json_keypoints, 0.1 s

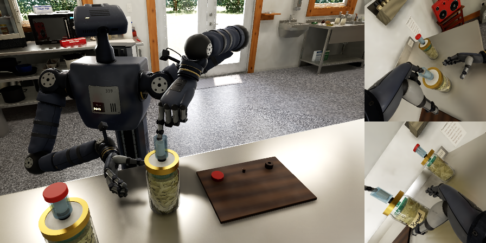R 406 198 89, 26 97 0, 97 -26 -1, 96, tips 15 -12 123, 21 106 124, 4 106 125, -13 107 122, -28 103 103. L 381 318 246, 0 0 -100, -89 46 0, 71, tips 15 12 123, 15 -105 124, 7 -43 74, -10 -41 65, -22 -39 59. Camera 937 420 568, -87 -12 -48, -13 99 -2
{"right": {"points": [374.5, 82.3, 88.8, 349.6, 213.2, 88.9, 461.6, 183.2, 88.2], "thumb": [15.1, -11.7, 122.8], "index": [20.9, 105.7, 123.8], "middle": [4.0, 106.0, 125.1], "ring": [-12.6, 107.1, 121.6], "little": [-27.8, 103.4, 102.7]}, "left": {"points": [381.3, 317.9, 365.7, 340.5, 338.8, 245.8, 421.8, 297.0, 245.7], "thumb": [15.2, 12.2, 123.0], "index": [15.0, -105.0, 123.9], "middle": [6.6, -43.3, 73.9], "ring": [-10.0, -40.6, 65.4], "little": [-21.5, -38.9, 59.3]}}

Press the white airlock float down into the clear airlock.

{"right": {"points": [374.6, 82.3, 88.9, 349.6, 213.2, 88.9, 461.7, 183.1, 88.2], "thumb": [15.1, -11.9, 122.8], "index": [21.3, 106.2, 123.6], "middle": [4.1, 105.9, 125.0], "ring": [-12.6, 107.4, 121.7], "little": [-28.3, 105.4, 101.9]}, "left": {"points": [381.5, 318.0, 364.2, 340.6, 338.9, 244.3, 421.9, 297.2, 244.1], "thumb": [15.2, 12.4, 123.4], "index": [15.1, -104.9, 124.3], "middle": [6.6, -43.3, 74.0], "ring": [-10.0, -40.6, 65.5], "little": [-21.4, -38.9, 59.4]}}
